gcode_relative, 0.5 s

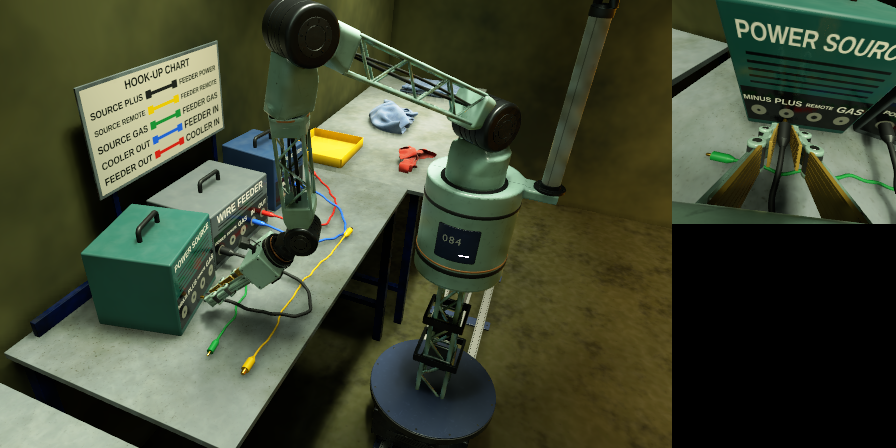R 570 -557 83, 18 -69 -70, -97 -25 0, 24. Base. Camera 1449 152 1006, -78 -32 -53, -41 91 4

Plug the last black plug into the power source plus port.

G91 G1 X0.8 Y-5.9 Z-4.0 A-0.2 B-0.1 C-0.5 S0.0
